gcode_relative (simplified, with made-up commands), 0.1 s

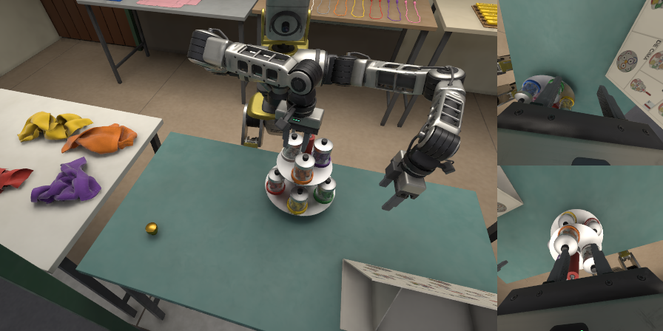R 416 75 290, -1 1 -100, -21 -98 -1, 40. L 480 337 202, -1 -17 -99, 100 -3 -1, 68. Base. Camera 967 53 832, -64 -13 -76, -18 98 -2

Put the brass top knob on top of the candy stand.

T1 G91 G1 X11.6 Y-9.8 Z-5.8 A0.0 B0.1 C-3.7 S61.3
